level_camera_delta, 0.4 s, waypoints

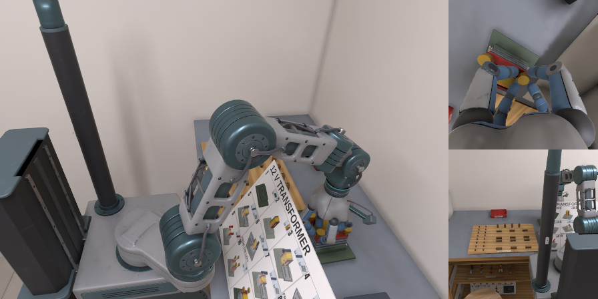R 282 662 515, 0 100 0, -100 0 7, 33, tips 0 -26 157, 26 0 157, 0 26 157, -26 0 157. Base. Camera 764, 1 60 80, 100 -2 0

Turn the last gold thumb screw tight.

R500500500500506500473t500511500i488500500m500488500r511500500 B500500500
